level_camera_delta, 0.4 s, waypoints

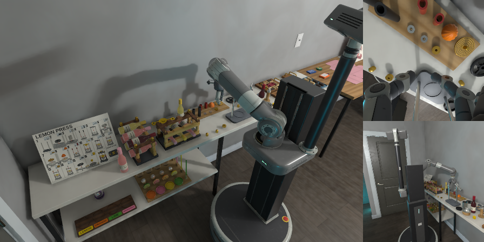R 280 967 1481, 7 100 -3, 45 0 89, 32, tips 0 -29 176, 30 124 157, 0 27 178, -30 125 157. Base. Camera 1906, -1 62 79, 100 1 0

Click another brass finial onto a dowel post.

R624539576506518504501t500500500i500500500m500500500r500499501 B500500500
